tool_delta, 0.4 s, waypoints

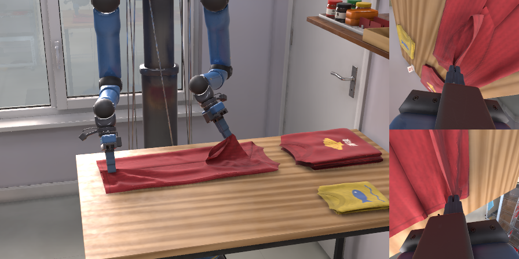R -292 890 1725, 14 88 -45, 24 -47 -85, 2. L 134 834 1926, 50 81 -31, -49 56 67, 2. Base. Camera 944, 0 39 92, 100 -1 0

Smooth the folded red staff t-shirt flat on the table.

R500527494500499499498 L510441483501493517498 B500500500
